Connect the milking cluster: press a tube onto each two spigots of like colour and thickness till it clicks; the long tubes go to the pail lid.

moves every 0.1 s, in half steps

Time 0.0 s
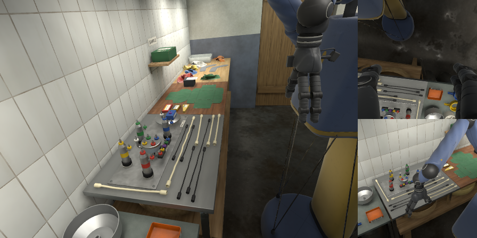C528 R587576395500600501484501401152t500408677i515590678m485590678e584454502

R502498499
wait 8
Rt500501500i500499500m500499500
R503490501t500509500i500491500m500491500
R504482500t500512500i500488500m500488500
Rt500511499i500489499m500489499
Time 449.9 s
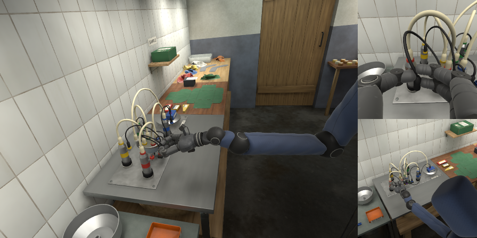C528 R461631430407528523526508596001t500486657i515505658m485515661e647645426

R438464489511498512500
R449480495508498509500
R463494500506498506500
R482498501
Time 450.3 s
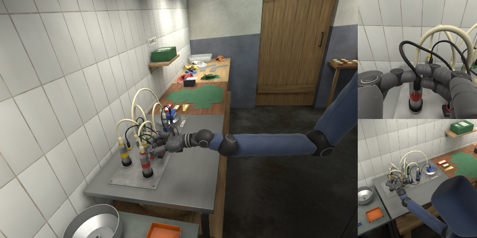C528 R449627429405520524525503597001t500486657i515505658m485515661e637642426

R497498499501500502500
hold
hold
R502496499
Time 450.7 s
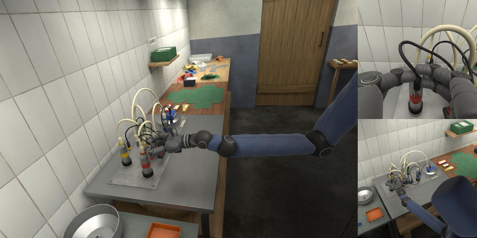C528 R448627429405519524525503597001t500486657i515504658m485515661e637642426

R501500497502500499500
R500504496503500498500
R500506496504498500500
R500506496
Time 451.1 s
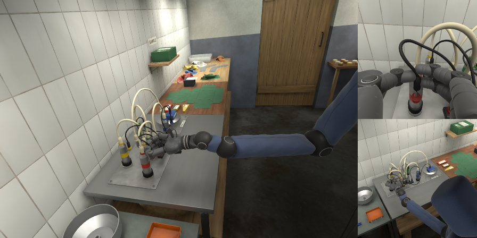C528 R448629429405519524524501597001t500486657i515504658m485515661e636642426

R502506496502500499500
R502506496
R503506498
R502506499
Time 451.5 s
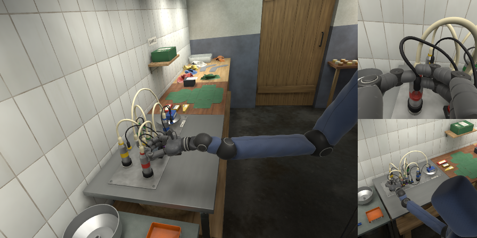C528 R448631429405519524524500597001t500486657i515504658m485515661e637642426

R502508499
R502508499
R502512499
R502512499e498498508
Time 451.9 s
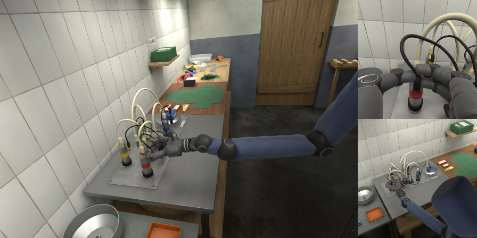C528 R448632428405519524524500597001t500486657i515504658m485515661e637642426

R502516499
R500520500
R500516500
R502518499
